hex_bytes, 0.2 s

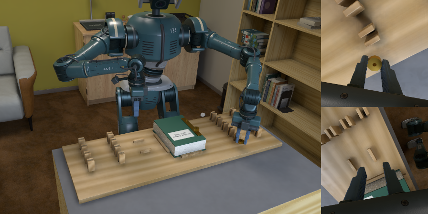R -65 620 1087, 0 100 -1, -17 1 98, 31. L 396 726 1070, 0 100 -1, 95 0 -32, 24. Base. Camera 1609, 3 48 88, 100 -6 0

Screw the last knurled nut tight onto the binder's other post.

800800800800800800B6D81868E6BB8168104DCFF5800800800
